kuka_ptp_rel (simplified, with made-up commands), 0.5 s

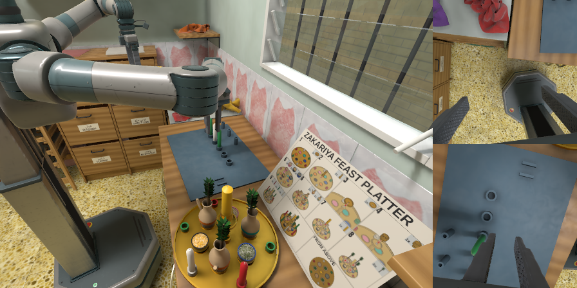R joints 89 46 -96 105 -92 84 -26, 593 -255 160, -1 0 -100, -100 8 1, 34. L joints 113 47 -96 135 -71 87 -93, 416 196 325, 0 0 -100, 0 -100 0, 128. Torso joints 807. Base. Camera 204 -938 633, 42 70 -57, 86 -51 0

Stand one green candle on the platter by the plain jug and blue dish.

R: PTP_REL {A1 -0.51, A2 -5.92, A3 0.81, A4 -8.51, A5 0.51, A6 0.34, A7 -2.61}
L: PTP_REL {A1 0.05, A2 -0.01, A3 0.03, A4 0.09, A5 0.03, A6 -0.01, A7 0.10}
